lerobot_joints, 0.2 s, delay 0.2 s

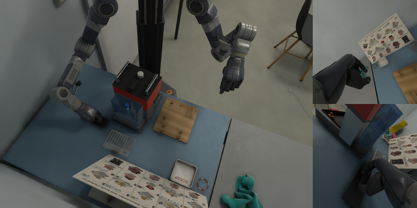R joints 79 32 -66 72 66 -85 -89, 410 -337 30, 0 0 -100, 38 93 0, 33, tips 16 23 124, 24 66 125, 5 75 126, -10 40 58, -21 39 53. L joints 60 40 -34 121 54 -96 -8, 458 271 345, 25 -9 -96, -91 33 -26, 6, tips 15 -32 124, 16 -62 126, 7 -44 74, -10 -40 66, -21 -39 59. Torso joints 656. Base. Camera 908 -66 1068, -48 7 -88, 7 100 4
{"right_j1.pos": 78.9, "right_j2.pos": 31.7, "right_j3.pos": -65.6, "right_j4.pos": 72.2, "right_j5.pos": 65.8, "right_j6.pos": -85.2, "right_j7.pos": -89.0, "right_grip.pos": 34, "right_thumb_x.pos": 16.4, "right_thumb_y.pos": 22.6, "right_thumb_z.pos": 124.2, "right_index_x.pos": 24.0, "right_index_y.pos": 66.2, "right_index_z.pos": 124.8, "right_middle_x.pos": 5.3, "right_middle_y.pos": 75.0, "right_middle_z.pos": 125.7, "right_ring_x.pos": -9.6, "right_ring_y.pos": 40.2, "right_ring_z.pos": 58.3, "right_little_x.pos": -21.1, "right_little_y.pos": 39.3, "right_little_z.pos": 52.9, "left_j1.pos": 59.7, "left_j2.pos": 39.5, "left_j3.pos": -34.3, "left_j4.pos": 120.5, "left_j5.pos": 53.8, "left_j6.pos": -96.0, "left_j7.pos": -7.6, "left_grip.pos": 6, "left_thumb_x.pos": 15.5, "left_thumb_y.pos": -31.5, "left_thumb_z.pos": 124.4, "left_index_x.pos": 15.7, "left_index_y.pos": -61.8, "left_index_z.pos": 125.6, "left_middle_x.pos": 6.6, "left_middle_y.pos": -43.8, "left_middle_z.pos": 74.2, "left_ring_x.pos": -9.8, "left_ring_y.pos": -40.2, "left_ring_z.pos": 65.8, "left_little_x.pos": -21.2, "left_little_y.pos": -39.4, "left_little_z.pos": 59.1, "t1.pos": 655.7, "forward.pos": 0.0, "left.pos": 0.0, "turn_left.pos": 0.0}

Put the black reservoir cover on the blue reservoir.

{"right_j1.pos": 79.6, "right_j2.pos": 36.1, "right_j3.pos": -63.4, "right_j4.pos": 83.1, "right_j5.pos": 69.0, "right_j6.pos": -92.9, "right_j7.pos": -78.5, "right_grip.pos": 19, "right_thumb_x.pos": 15.4, "right_thumb_y.pos": 43.7, "right_thumb_z.pos": 118.1, "right_index_x.pos": 22.9, "right_index_y.pos": 61.4, "right_index_z.pos": 123.7, "right_middle_x.pos": 5.4, "right_middle_y.pos": 58.9, "right_middle_z.pos": 120.5, "right_ring_x.pos": -10.6, "right_ring_y.pos": 41.7, "right_ring_z.pos": 56.8, "right_little_x.pos": -20.9, "right_little_y.pos": 40.1, "right_little_z.pos": 52.0, "left_j1.pos": 59.8, "left_j2.pos": 39.4, "left_j3.pos": -34.4, "left_j4.pos": 120.5, "left_j5.pos": 53.8, "left_j6.pos": -96.0, "left_j7.pos": -7.7, "left_grip.pos": 6, "left_thumb_x.pos": 15.3, "left_thumb_y.pos": -31.6, "left_thumb_z.pos": 124.4, "left_index_x.pos": 15.7, "left_index_y.pos": -61.7, "left_index_z.pos": 125.6, "left_middle_x.pos": 6.5, "left_middle_y.pos": -43.9, "left_middle_z.pos": 74.2, "left_ring_x.pos": -9.9, "left_ring_y.pos": -40.2, "left_ring_z.pos": 65.8, "left_little_x.pos": -21.0, "left_little_y.pos": -39.3, "left_little_z.pos": 59.1, "t1.pos": 656.3, "forward.pos": -0.1, "left.pos": 0.0, "turn_left.pos": 0.0}
